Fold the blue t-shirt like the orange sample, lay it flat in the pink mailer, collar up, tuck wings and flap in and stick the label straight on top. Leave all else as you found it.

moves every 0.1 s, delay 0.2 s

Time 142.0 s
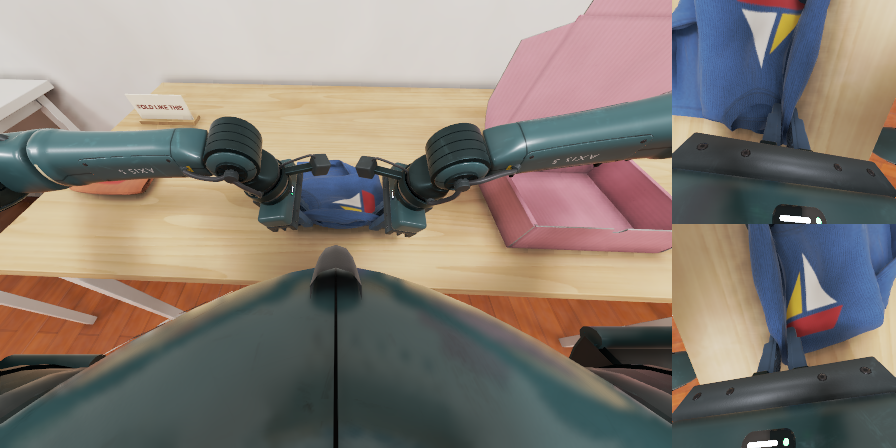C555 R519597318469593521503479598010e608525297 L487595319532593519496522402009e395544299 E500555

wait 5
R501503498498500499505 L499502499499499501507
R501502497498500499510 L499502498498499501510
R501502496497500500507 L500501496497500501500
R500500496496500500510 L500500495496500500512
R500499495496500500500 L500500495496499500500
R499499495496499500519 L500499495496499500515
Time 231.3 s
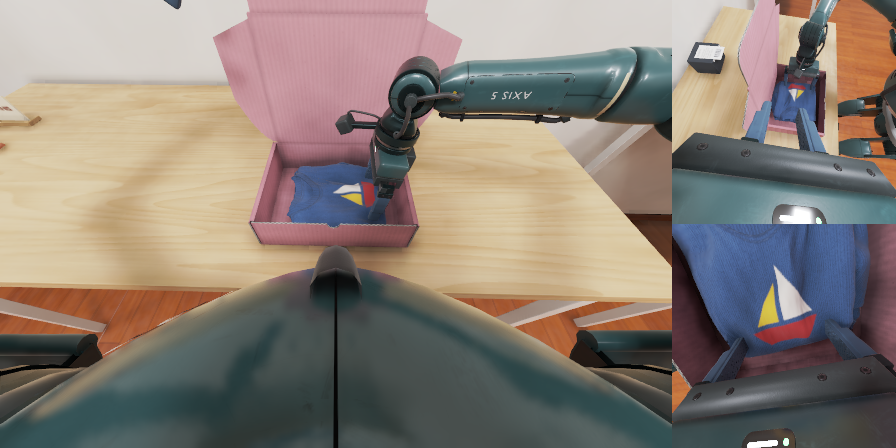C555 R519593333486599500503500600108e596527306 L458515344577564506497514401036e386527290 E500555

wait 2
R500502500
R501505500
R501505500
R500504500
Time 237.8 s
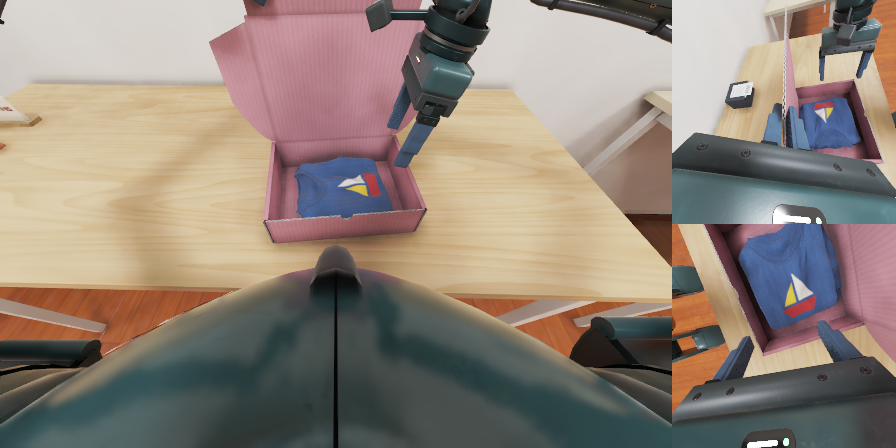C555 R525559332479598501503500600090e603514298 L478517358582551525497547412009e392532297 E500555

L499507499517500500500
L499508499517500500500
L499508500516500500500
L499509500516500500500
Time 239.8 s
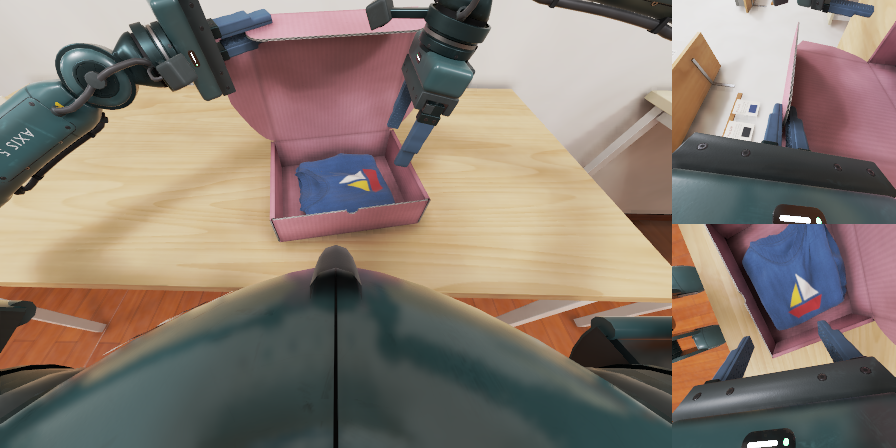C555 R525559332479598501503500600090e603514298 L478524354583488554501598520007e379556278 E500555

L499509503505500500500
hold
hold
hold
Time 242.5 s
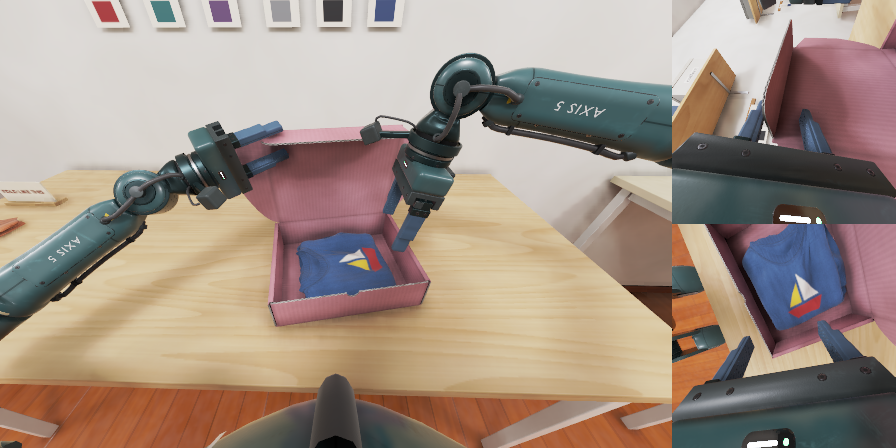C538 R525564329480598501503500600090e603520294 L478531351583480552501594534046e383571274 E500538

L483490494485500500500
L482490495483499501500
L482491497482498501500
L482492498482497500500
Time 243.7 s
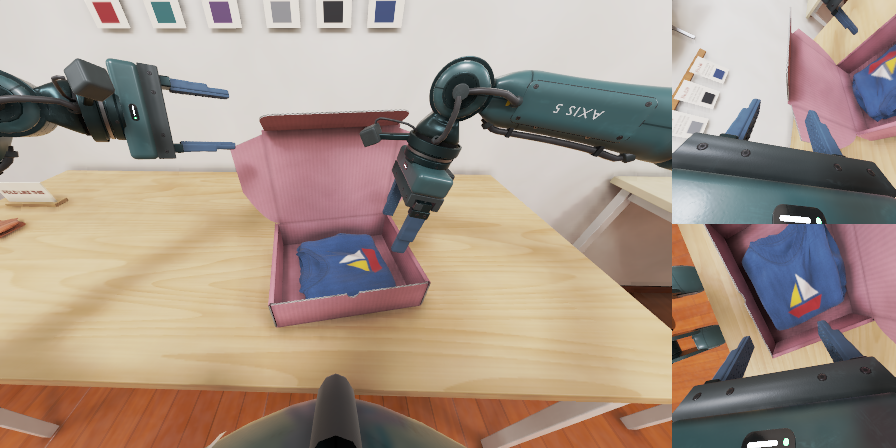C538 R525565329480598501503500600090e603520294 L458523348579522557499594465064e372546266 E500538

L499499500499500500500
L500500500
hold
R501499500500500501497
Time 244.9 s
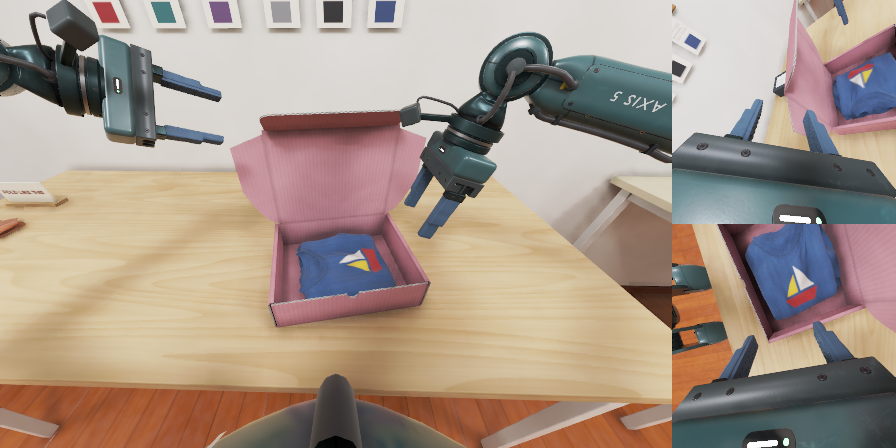C538 R536558330470596500500500600074e611522288 L455522347574538555503580441054e373543269 E500538

R522481509500498507500 L495500500484494500500
R520481510500498507494 L495500500484494500496
R517481511500498507500 L494501500484494500500
R514481512500498507494 L494501500483495501497
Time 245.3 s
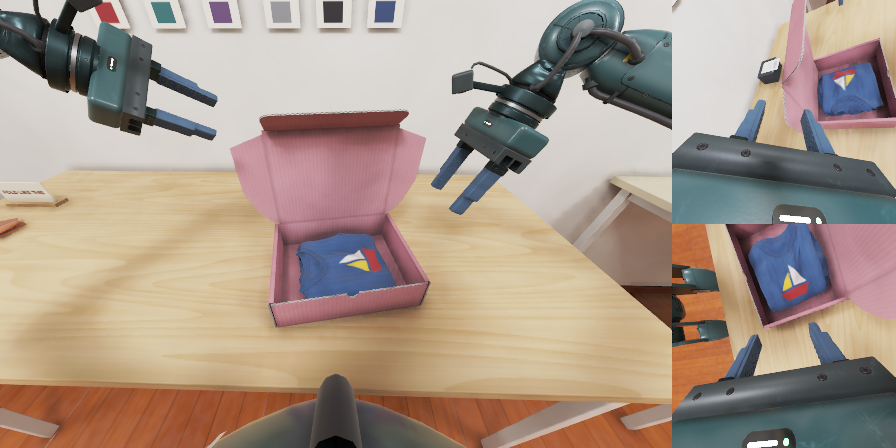C538 R547550334460592499497500600063e617524283 L453522348569552549508563423047e376539274 E500538

R512481513500499506500 L494502501483497501500
R510481515500500506494 L494502502484499501500
R509480518500501507500 L493502505484501501500
R508480521500502507494e491492508 L493503509484504502495
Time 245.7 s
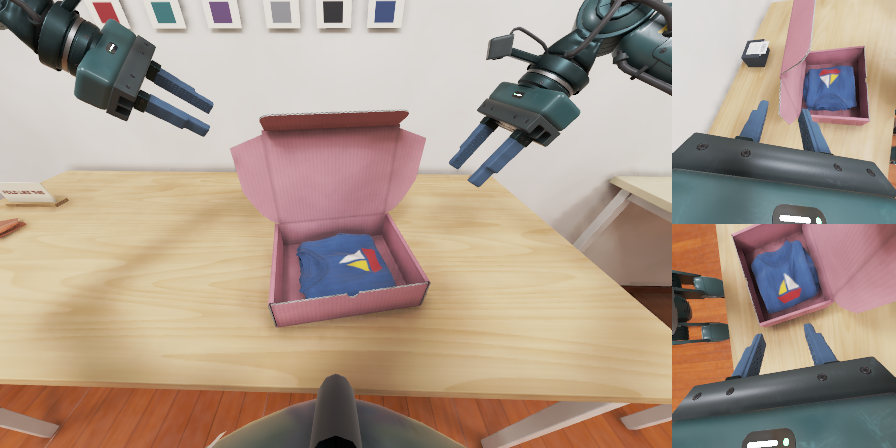C538 R553542339451587498495500600051e617525282 L450522348566565539512541410044e379535279 E500538

R507480525500502507500 L493504513484505502500
R505480527500502507495 L492503515484505502500
R503482525500502506500 L492502515486505502500
R501485522500501505500 L493502514488504501500
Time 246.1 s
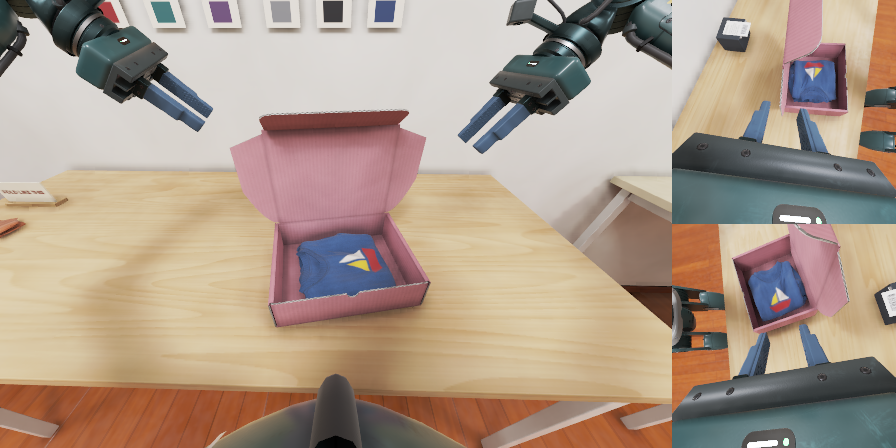C538 R556532349442581499498500600039e613522286 L447523352566573518506518402039e387531287 E500538

R500489516500501504500 L495502511491502501500
R500492512500501503500 L497502508494501501497
L498501504
hold
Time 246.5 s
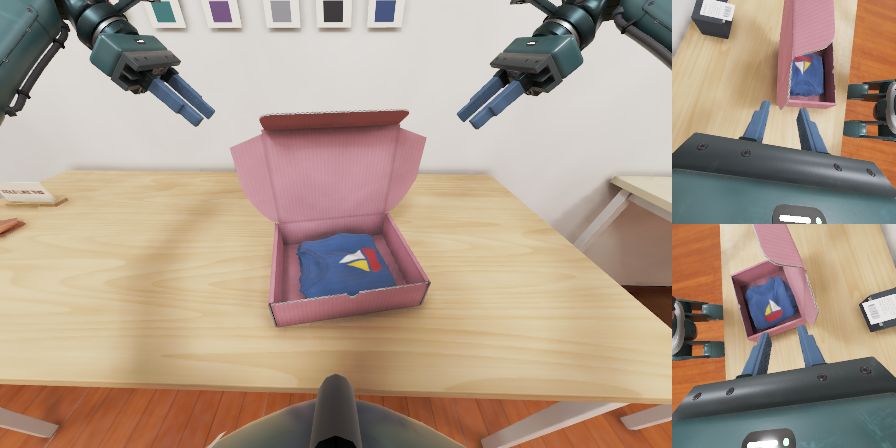C538 R557527358436577500500500600038e606519292 L444524358565576501500502400039e397526296 E500538

R500500500
L500500500500500500500
hold
hold
B501498502
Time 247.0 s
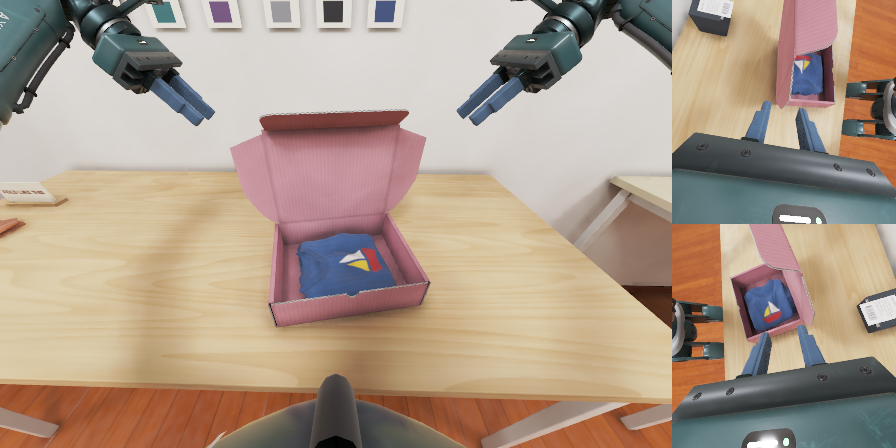C538 R557526359436576500500500600038e604518293 L444524359564576500500500400036e399525297 E500538

B502492508
B504484517
B506477525
B508472529
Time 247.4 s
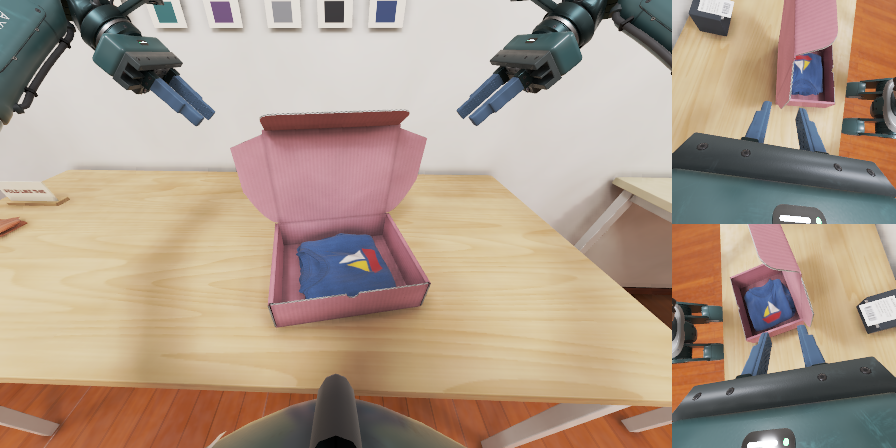C538 R557526359436577500500500600038e605518293 L444524359565576500500500400036e400525297 E500538

B509471531
B508472530
B507476526
B505482519
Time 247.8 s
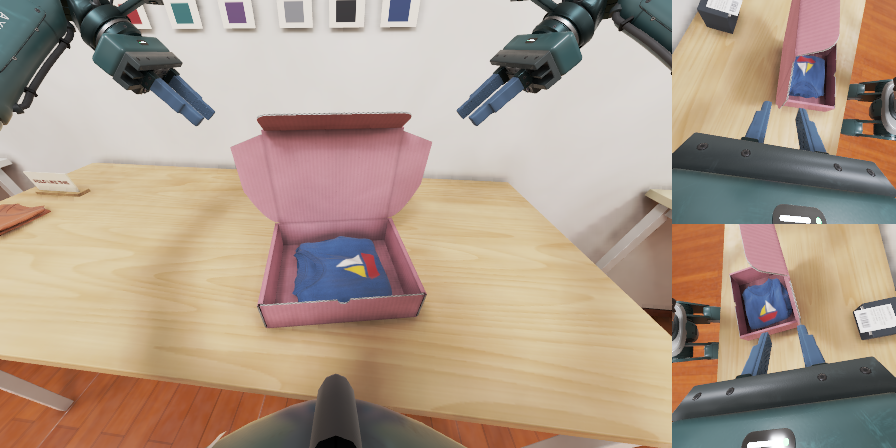C538 R557526359436576500500500600038e604518293 L444524359564576500500500400036e399525297 E500538

B503490511
hold
hold
hold
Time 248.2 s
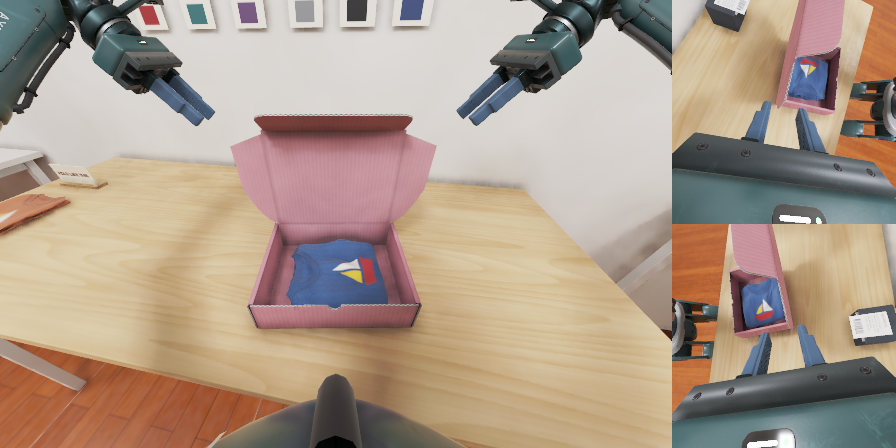C538 R557526359436576500500500600038e604518293 L444524359564577500500500400036e399525297 E500538

hold
hold
R494506500 L505506499
R489513500 L510513498
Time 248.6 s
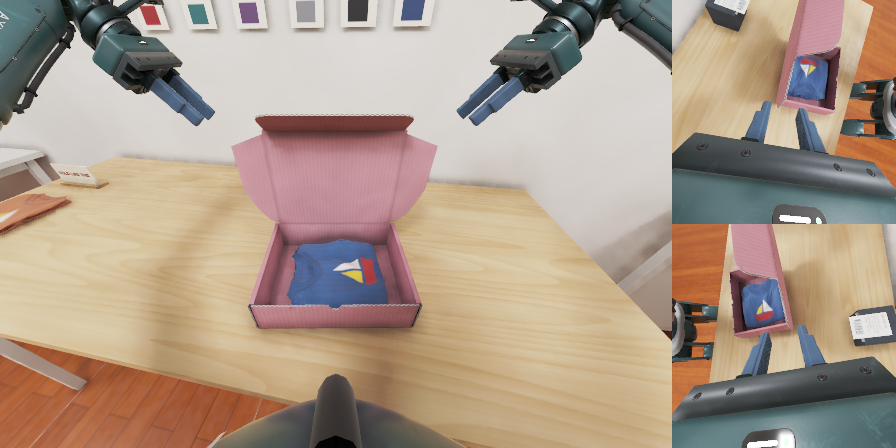C538 R557526359436576500500500600038e604518293 L444524359564576500500500400036e399525297 E500538

R486517500 L513517498
R485517500 L514517498
R485516500 L513516498
R488514501 L512514498
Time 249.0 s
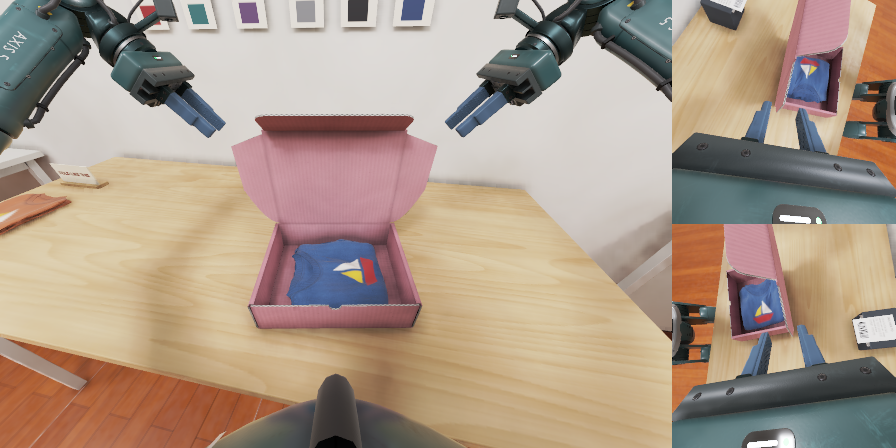C538 R552532359436577500500500600038e606521293 L448530358564577500500500400036e398528297 E500538

R493508500 L507508499
hold
R500500500
hold
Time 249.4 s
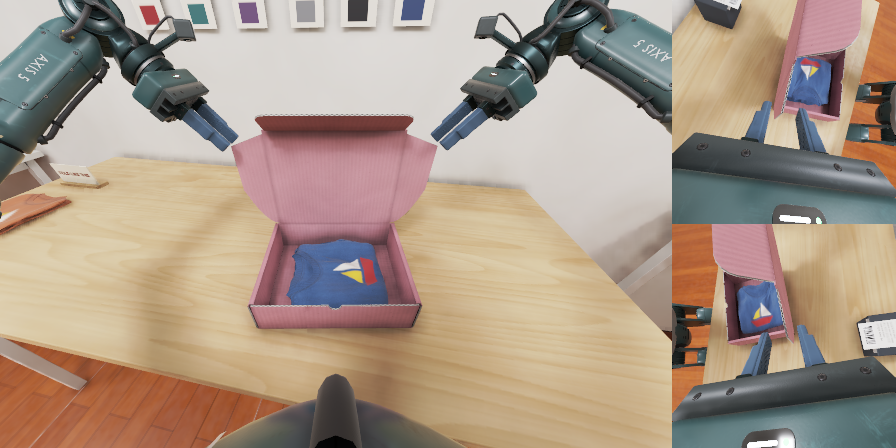C538 R548536359436577500500500600038e606524293 L452535357564576500500500400036e396532296 E500538

hold
hold
R496505500500500500493 L504504500500500501495
R492510501500500500486 L509509500500500501488
R490512501 L511512500500500500500
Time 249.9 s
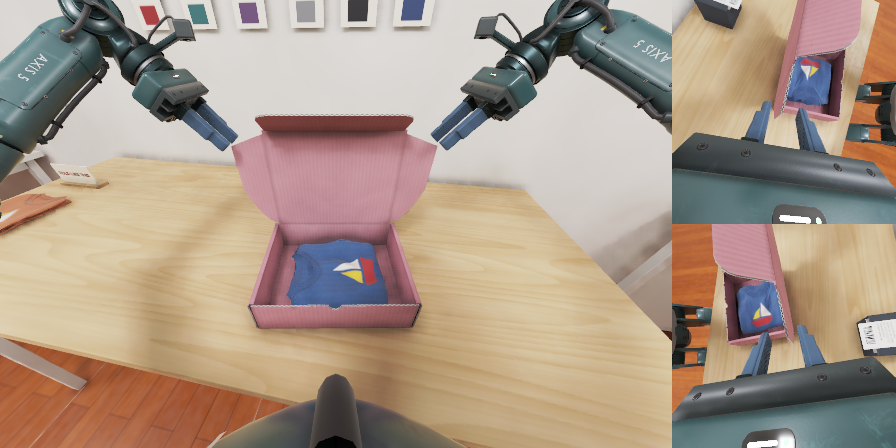C538 R548537359436576500500500600038e606524293 L452535357564576500500500400036e396532296 E500538

R490513500500500500491 L511513500500500500494
R490512500 L510512500
R492511501 L509510500
R495506500 L505506500
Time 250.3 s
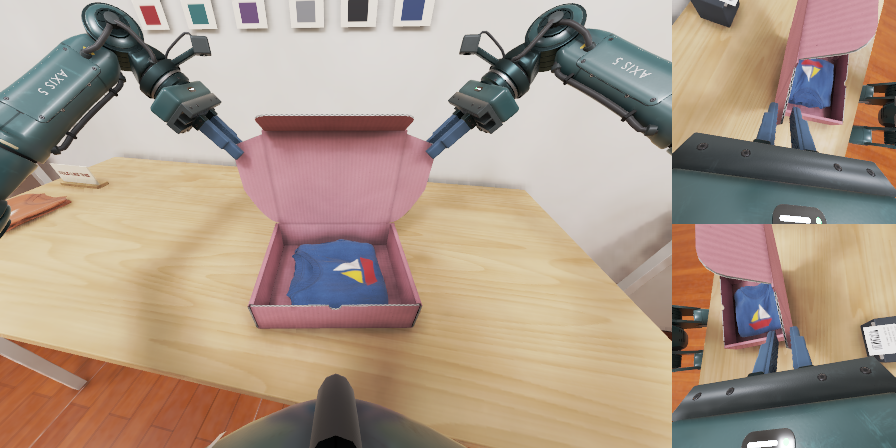C538 R543542359436576500500500600018e607526294 L457540357564577500500500400019e396535297 E500538

R498502500
hold
R500500500500500500490 L501499500500500499490
hold
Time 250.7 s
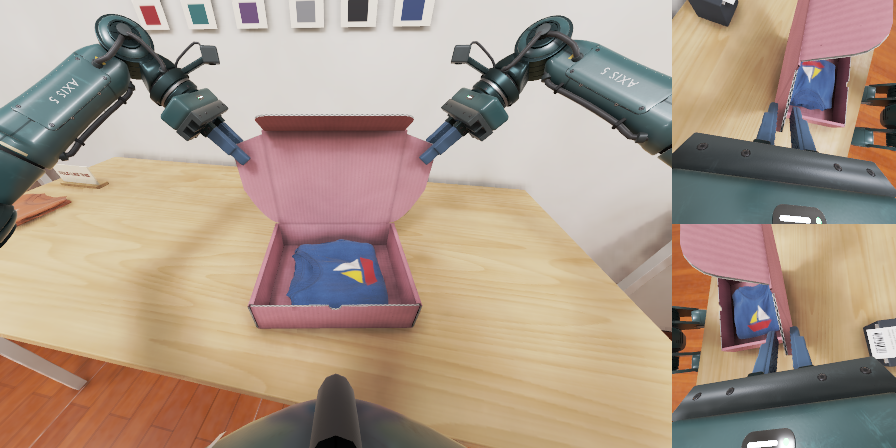C538 R541544359436576500500500600018e606527294 L459542357564577500500500400019e396536297 E500538

L500500500500500500500
hold
hold
hold
R500500499500504500500 L500500499500496500500
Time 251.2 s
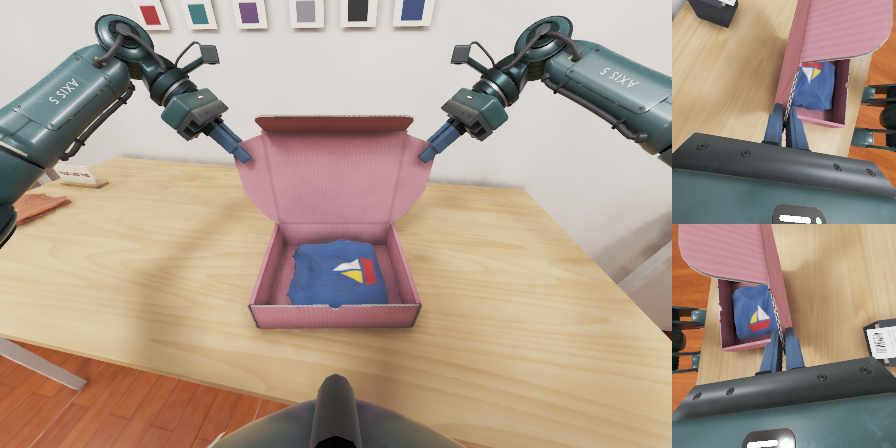C538 R541544359436576500500500600007e606527294 L459542357564577500500500400007e396536297 E500538

R500500497500508500500 L500500497500492500500
R499500495500512500500 L500500496500487500500
R499500495500516500500 L501500496500483500500
R499500495500518500500 L501500495500482500500
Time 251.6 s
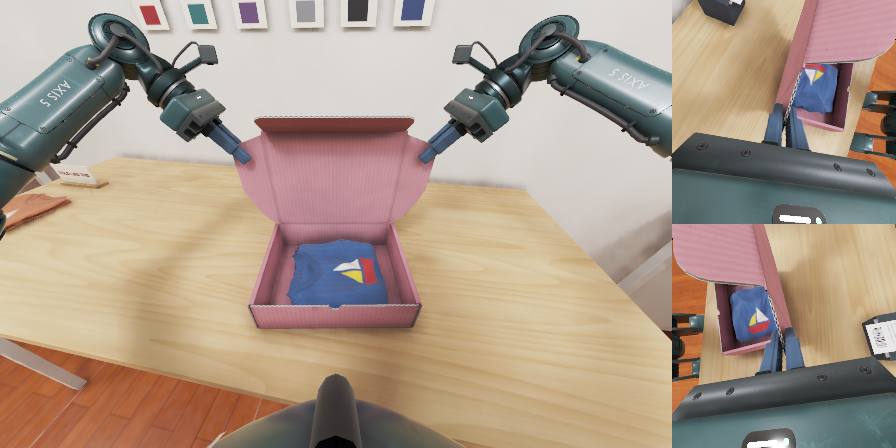C538 R541544358436576505508500600007e608527293 L459542356564577505509500400007e394537296 E500538

R499500495500519500500 L501499495500482500500
R498500495499518500500e511492485 L502499495500482500500
R497500495499517500500e508492488 L503499495500483500500
R496500496500516500500 L504500496500484500500
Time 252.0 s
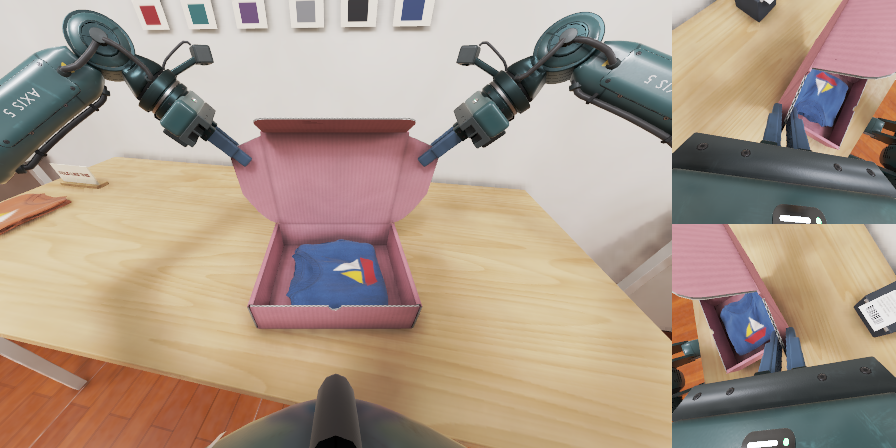C538 R541544356440576522535500594008e615527286 L460542354560577523535500406009e388537290 E500538

R496501496500516500500 L504500496501484500500
R495500496500516500500 L504499496501484500500
R495500496500516500500 L505499496500484500500
R496500496500516500500 L505499497500484500500
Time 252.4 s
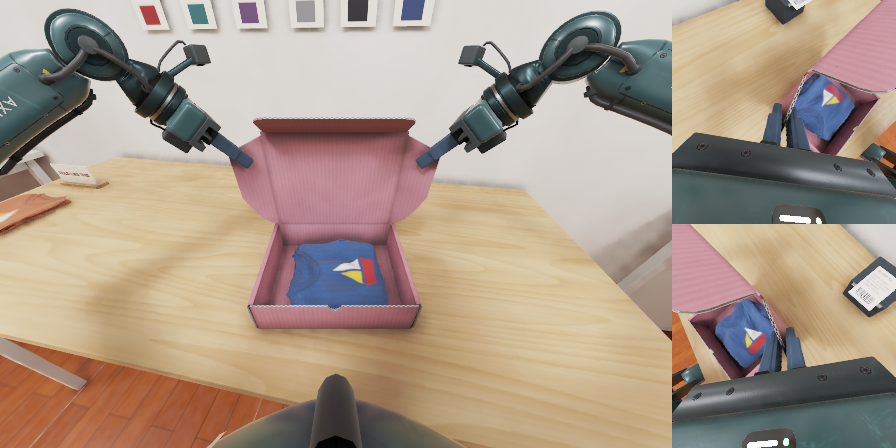C538 R540544354447577536557500582008e618525281 L460542352553576537557500418009e384536286 E500538

R496501496500516500500 L505499497500484500500
R495500497500516500500 L505499497500484500500
R494500497500515500500 L505500497500485501500
R495501497500515499500 L505500497500485501500e504490503
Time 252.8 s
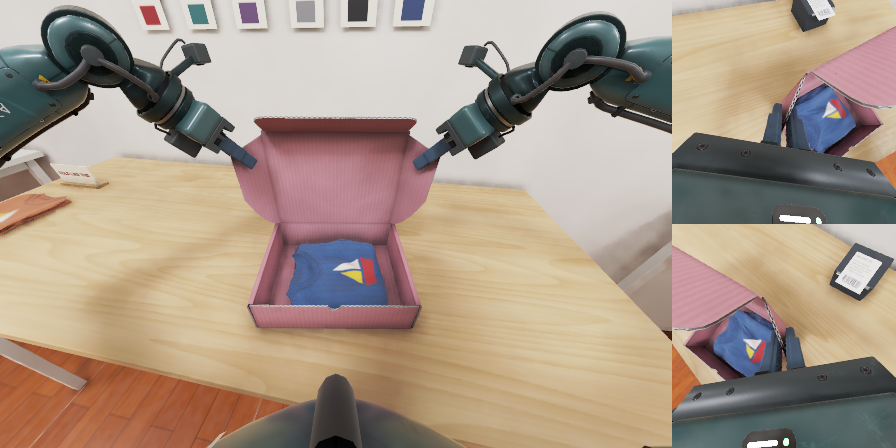C538 R539544352457576548575500566008e619522279 L462542351543576549575500434008e384534285 E500538

R495501498500515499500 L505499497500486500500
R495500498500512500500 L505499498500489500500
R497500499500508500500 L504500499500492500500
R498500500
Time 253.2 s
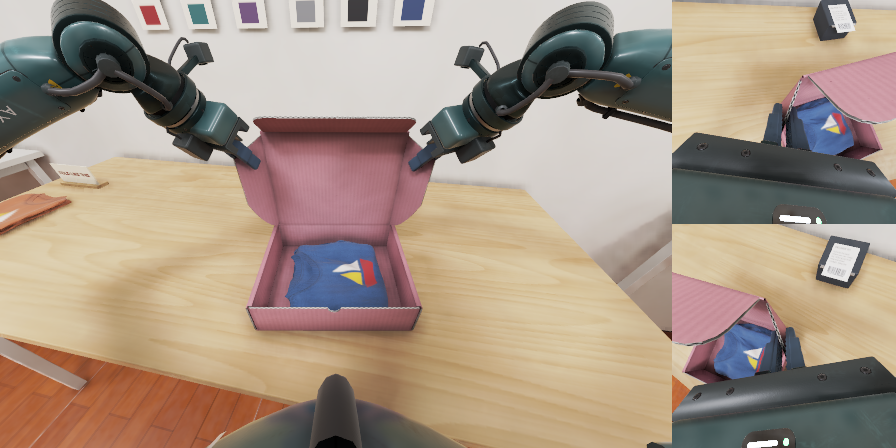C538 R537544351469576557587500548007e617518280 L464542349531576557588500452008e385531286 E500538

L501500500500499501500
L501500500
hold
hold
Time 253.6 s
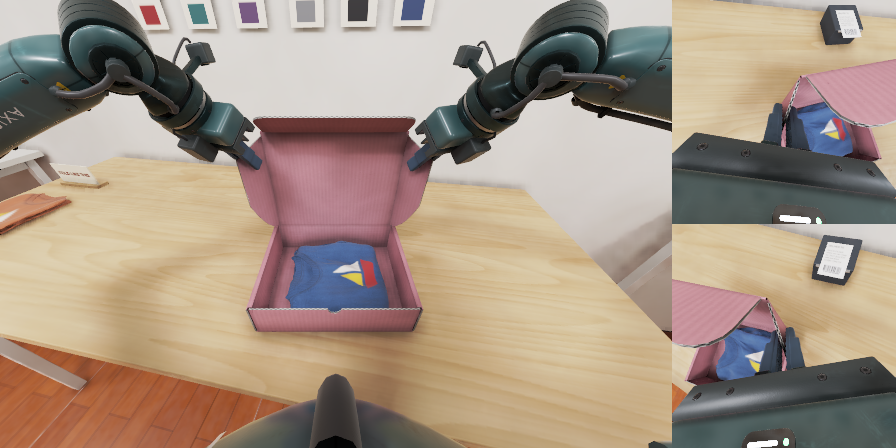C538 R536544351471576558590500544007e616517281 L464542349528576558590500457008e387530287 E500538

R496500499499507500500e494491503 L504499498500494500500
R493500497499513500505 L507499496500488500505
R493500496500512499500 L507500496500487500500
R494501497500510499500 L506500497500489501500
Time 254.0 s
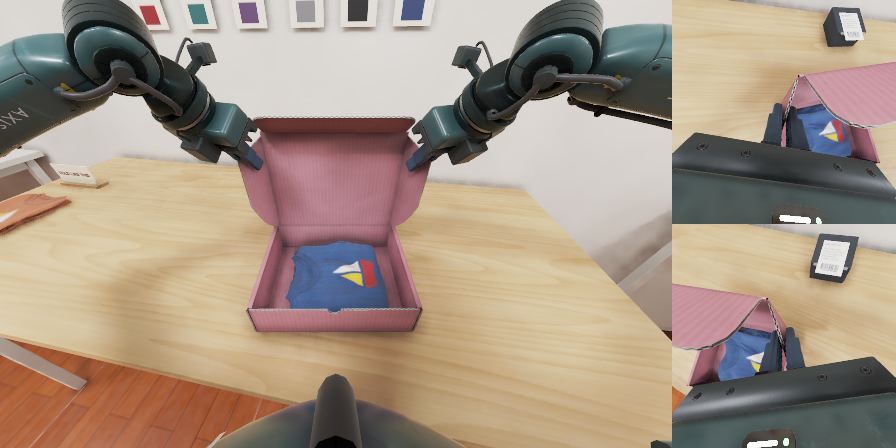C538 R535544350475576560593501538007e615516281 L465542349524576560593500463008e387529288 E500538

R494500498500509500500 L506500498500491501500
R494500499500508500500 L506499498500493500500
R494500499500508499500 L506499499499493500500
R493500499500507499505 L507499499499493500505
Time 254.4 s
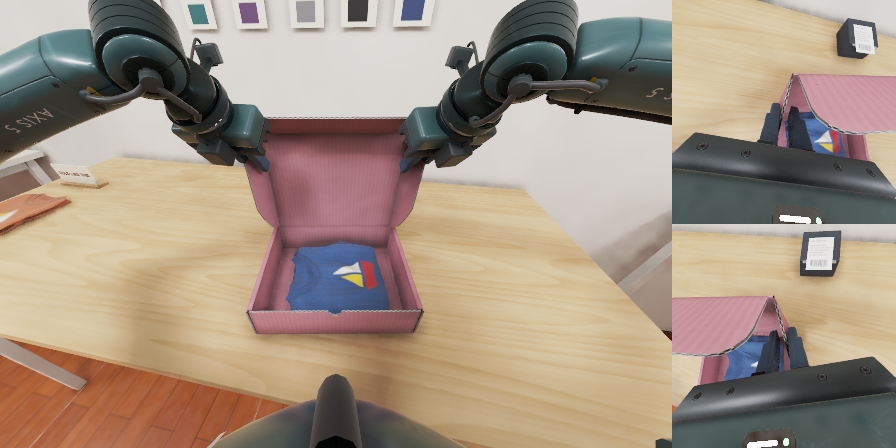C538 R533544349484576563597501523013e610512284 L467542347514576563598500478014e392526291 E500538

R492500499499506500500 L508500499500494500500
R493500499499506500500 L508499499500494500500
R492500499500505500500 L509499500500495500500
R491500500500504500504 L510499500500496500504
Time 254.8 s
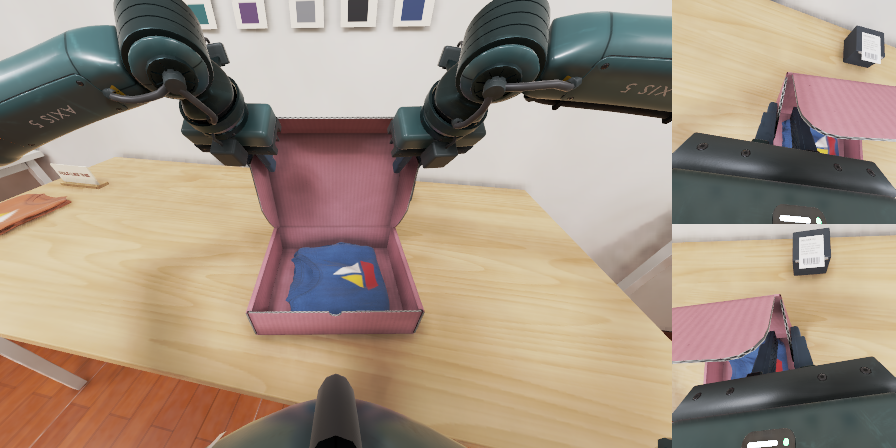C538 R531544349492577564599500512020e606509286 L469542347507576564599500489021e396524294 E500538

R491500501500504500500 L509500500500497500500
R493500501500503500500 L507500501500498500500
R495500500 L505500500500499500500
L504499500
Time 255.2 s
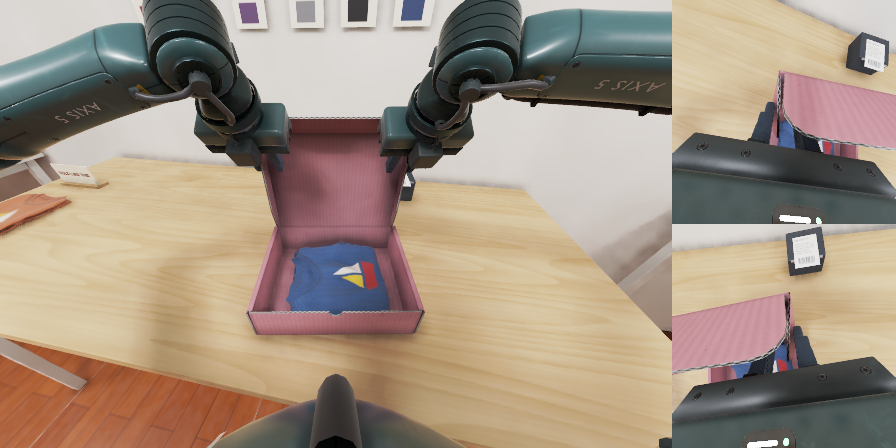C538 R528544349498576565600500504026e602506289 L472542347502576564600500497027e400522297 E500538

hold
hold
hold
R498500499499496500500 L501499500500504500500
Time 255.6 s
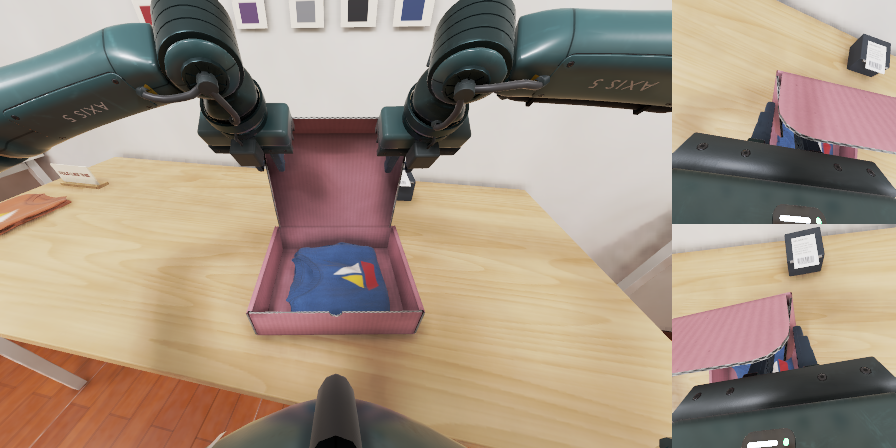C538 R528544349498576565600500503026e601506289 L472542347501576564600500498026e401522297 E500538

R500500499499494500500 L500499499500506500500
R502501499500492500500 L498499499500508500500
R504501499500490500504 L497500498500510500504
R506500498500488500500 L495500498500513500500
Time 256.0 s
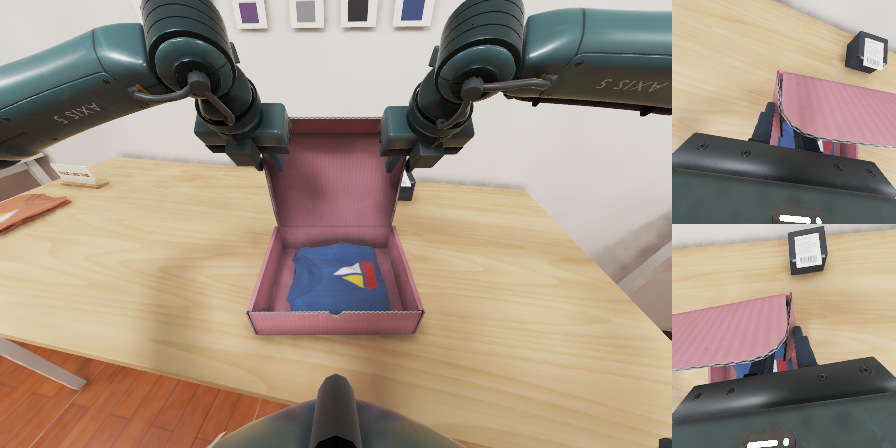C538 R528544349495577564600500508026e602507289 L472542347504576564600500493026e400523297 E500538

R507500498500485500500e519509487 L494500497499515500506
R509498496499483500500 L492497495500516500500
R511495494499482500504 L489494493500518500500
R511490493500481500500 L488491493500519500500
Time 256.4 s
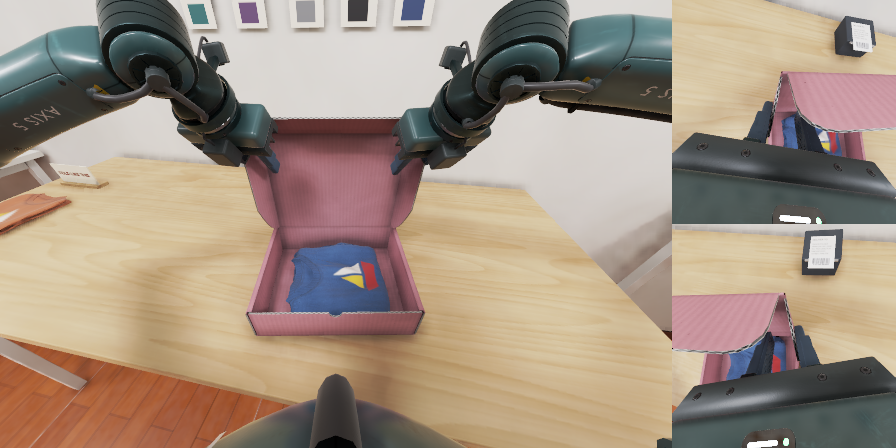C538 R531544348483576562596500527030e609510285 L469542346517577562597500474032e393526293 E500538

R511489492500481500500 L488489493500519500504
R513490494501481501500 L487490494501519499500
R515492495502481503505 L486492496502519498500
R517493496503482503500 L483493497502518497500
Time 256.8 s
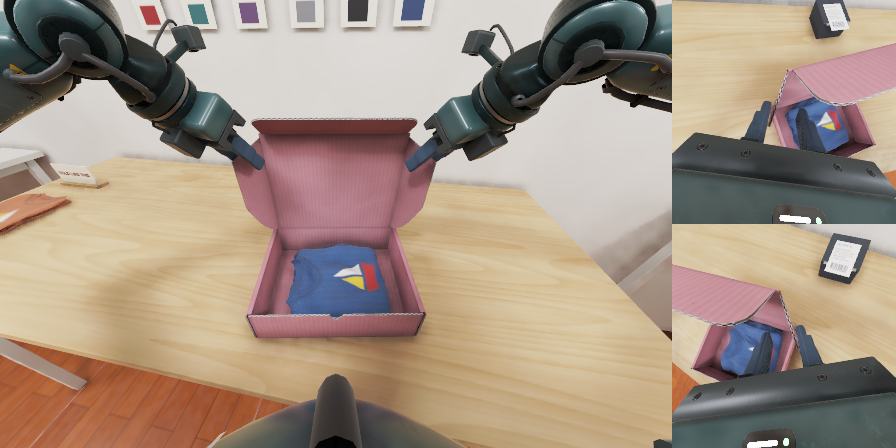C538 R536540344466577554585500553034e617516278 L464538342534576555585500448036e385529285 E500538

R518493497503482503500 L482494497502518496505
R517494497503481503500 L482495498503519496500
R516495498503481503505 L484495499503519497500e491507487
R513496499503481503500 L487496498503518497500e495505492
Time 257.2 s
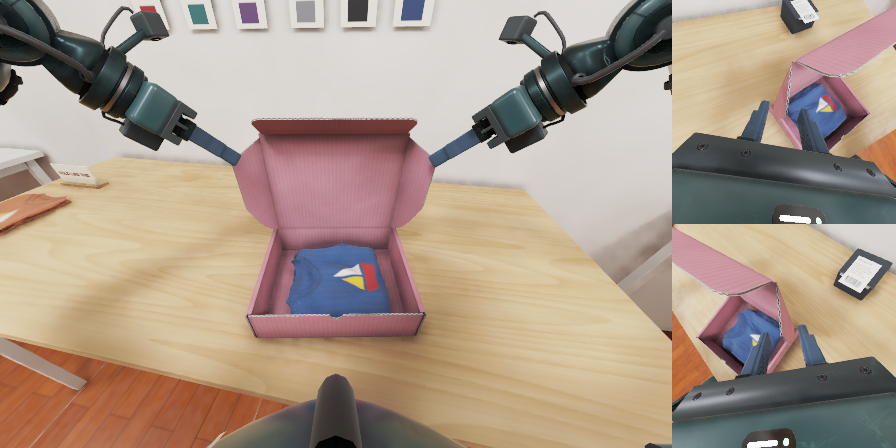C538 R544537343448572545567501574039e624523271 L457535341552572546567499426041e378534277 E500538

R509497499503481504500 L491497498503518496505e496506494
R504498500502482505500 L495499498502518496500
R500499502502482505504 L499500499501518495500
R499500503501482506500 L502501501501518494500
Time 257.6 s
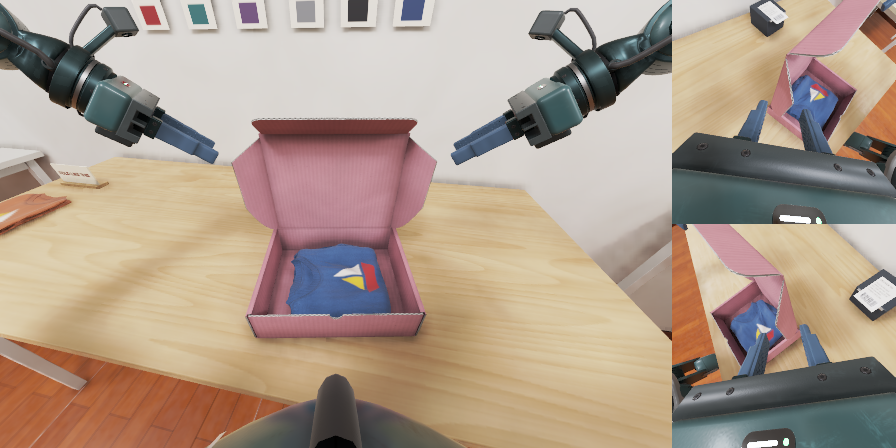C538 R549535342433567531543501590044e627528269 L452533340567567532544499410046e376537273 E500538

R499500505500482506500 L502501503501518494504
R499500507500482506500 L502501505500518494500
R498501508500482506504 L503502507500518494500
R498502509501482506500 L503502509500518493500
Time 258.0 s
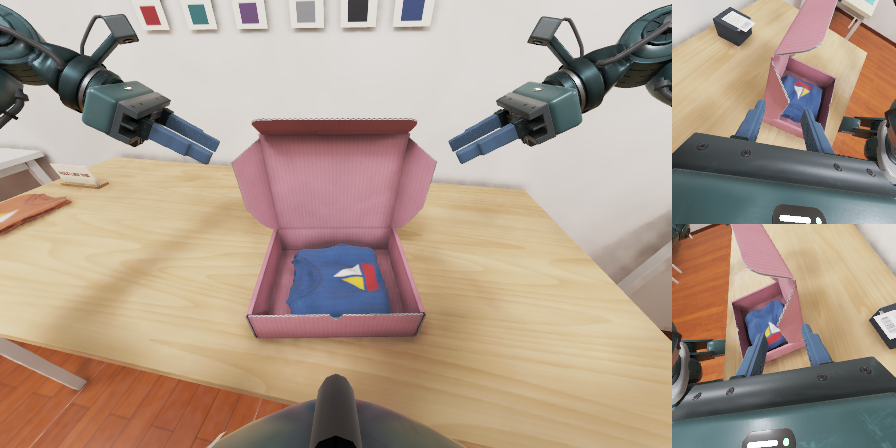C538 R549535344421560511517503599048e624531274 L452533341579560513518498402050e378540277 E500538

R499502510501482507500e481501526 L503503510500518493504
R498503512500482507500 L503504512500518494500
R498504513500483506503 L503504513500517495500
R498505513500485505500 L502504514500515495500
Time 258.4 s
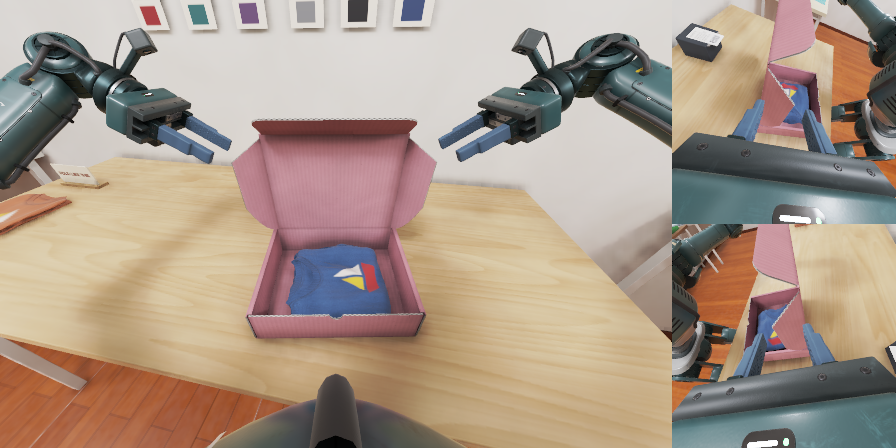C538 R548536348415552489489503599052e617532285 L453534345585552490490497401054e385543287 E500538

R498504512500487504500 L502504512500513495500
R497503510500489504500 L502504510500511496500
R497503509500491503500 L502504509500509497503
R498503507500493502500 L501503508500507498500
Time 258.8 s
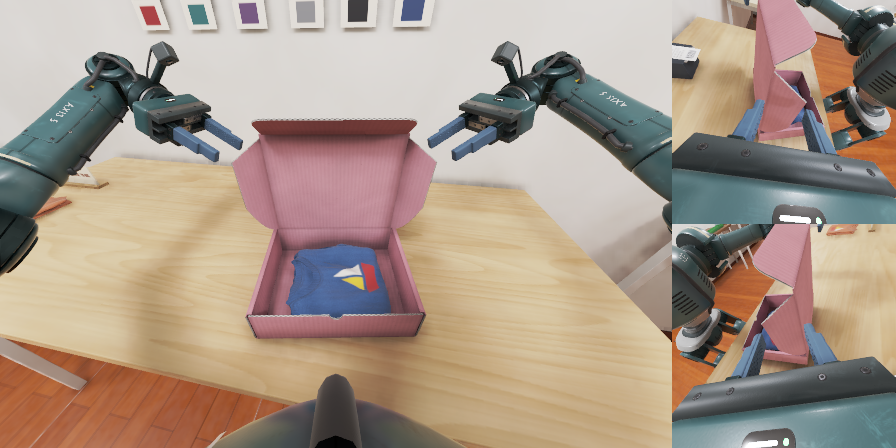C538 R547538353416545470467502594055e604533297 L454536351584545470467499405054e397542298 E500538

R498502505500495502503 L501502506500505499500e515491507
R499501502500497501500 L500501503500503499500e507492502
Le502497500
L500500500
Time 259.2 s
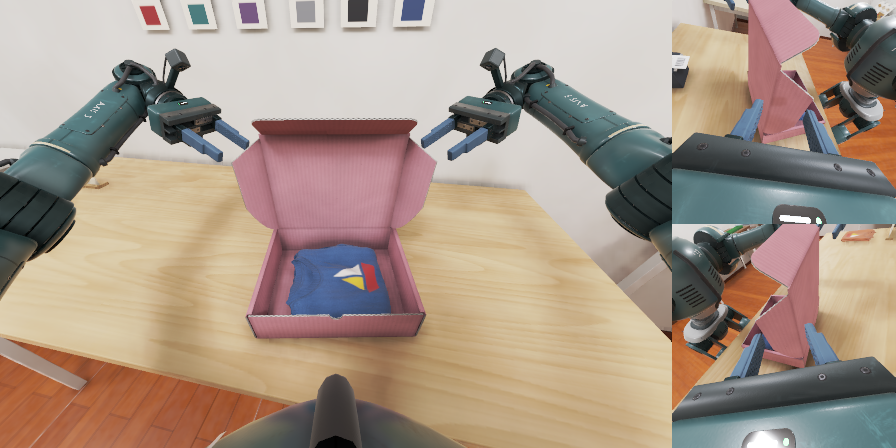C538 R546539356418542461457500590058e594533304 L455537354582542462458500409057e406539303 E500538

hold
hold
hold
R498502499 L501502498
R497504497 L503504496
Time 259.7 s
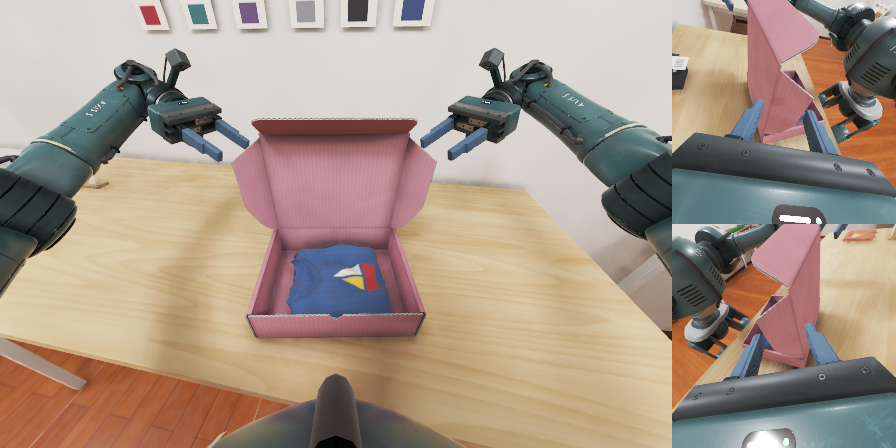C538 R546539356418542461457500590058e593533304 L455537354582542462458500409057e407538304 E500538

R494506494 L506506494
R492507493500500500497 L508508493
R491507493 L509507493
R490506494 L509506494500500500497
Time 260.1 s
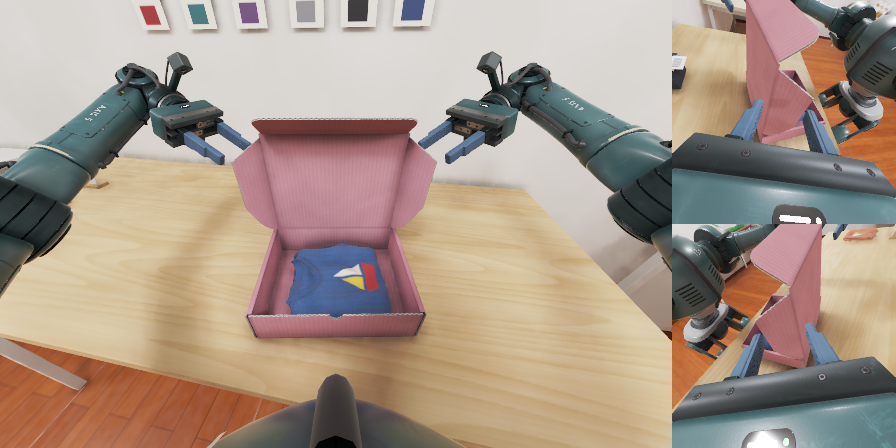C538 R544541355418542461457500590058e596534303 L456538352582542462458500409057e405540303 E500538

R490505495 L511504495500500500497
R490504495 L511503496
R489502496 L511502497
R488500497 L512501497
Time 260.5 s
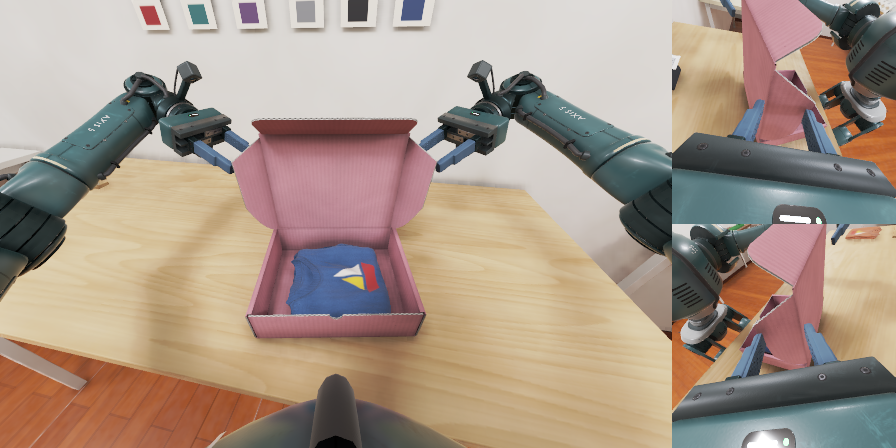C538 R540543352418542461457500590055e599537301 L460541349582542462458500409054e402544301 E500538

R487500497 L513500497
R487500497501500500500 L513500497501500500500
R487500497 L513500497
R487500497501500500500e501497498 L513500498501500500500
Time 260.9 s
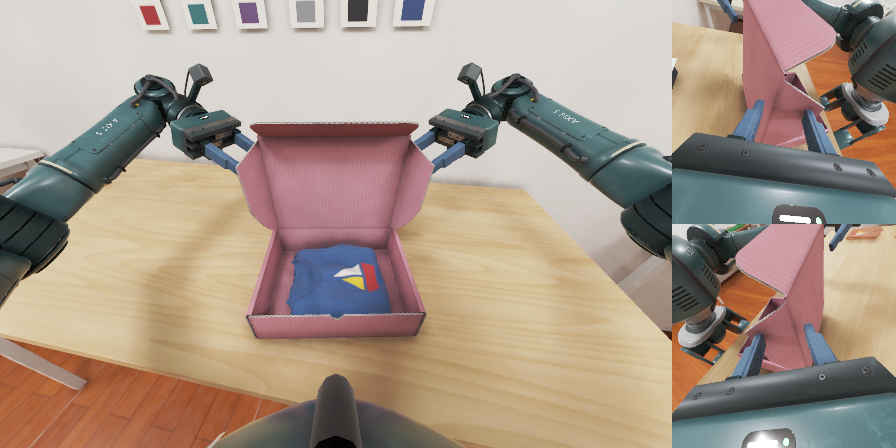C538 R535544350418542461457500590055e599537301 L466541348582542462458500409054e402545301 E500538

R490500497 L510500498
R493500498 L507500498
L506501499501499500500
hold
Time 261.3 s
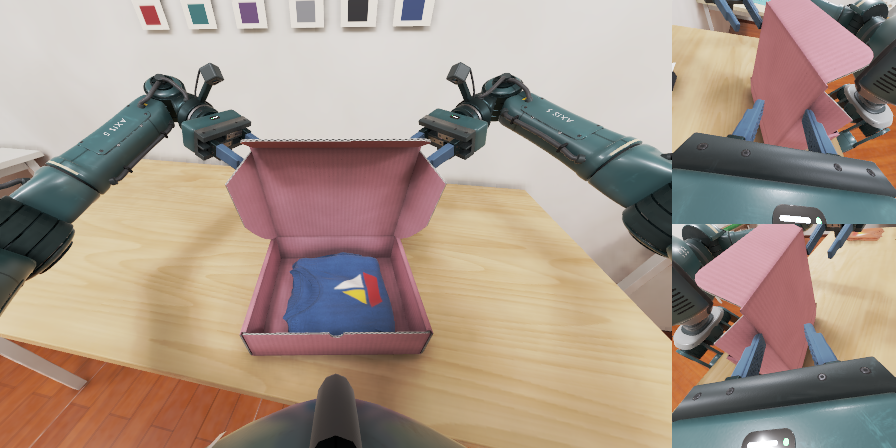C538 R530544349418543461457499590056e599537301 L470541347582543462457501410055e403545301 E500538

hold
hold
hold
R498500501 L503500501
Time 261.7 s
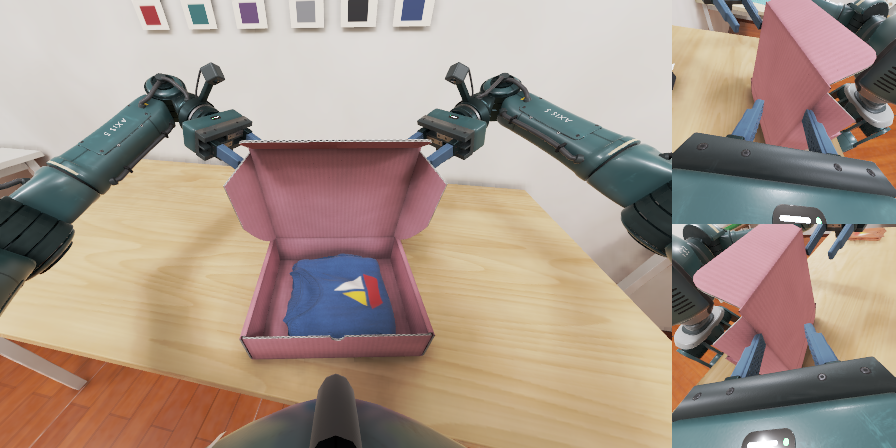C538 R530544349419543461456499590056e599537301 L471541347582543462457502410055e403546301 E500538

R505497504 L495497503
R514494507 L486494506
R524490509 L475490509
R529489509501502500500 L472489509500498500500
R525491506501508498500 L480491507500493502500
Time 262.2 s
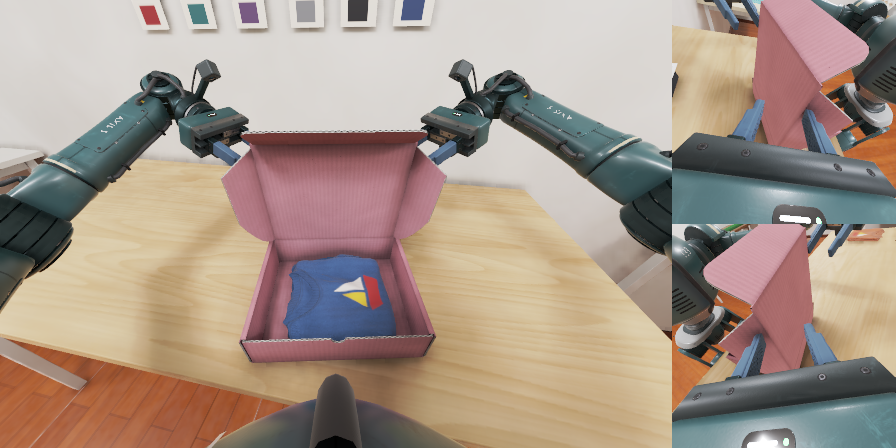C538 R533542350418543461456499590055e599536301 L468540348582543462458502409054e403544301 E500538

R518493502501514496497 L491494503501487504500
R514495498502516496500 L496494500502483505500
R512496497502517496500 L496496497501482504497
R511497496501517496500 L495497494501483504500
